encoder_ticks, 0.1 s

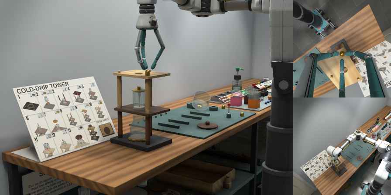R joints 88 12 -82 101 90 -98 74, 511 97 339, -1 0 -100, 97 26 -1, 24, tips 0 -19 199, 16 9 199, -16 9 199. Torso joints 526. Base. Camera -185 1524 518, 43 -88 -19, -90 -44 0
3049,2184,1112,3198,3067,936,2891,24,0,-19,199,16,9,199,-16,9,199,526,0,0,2048

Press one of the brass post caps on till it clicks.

3049,2184,1112,3197,3068,936,2891,19,0,-16,199,13,8,199,-13,8,199,525,0,0,2048
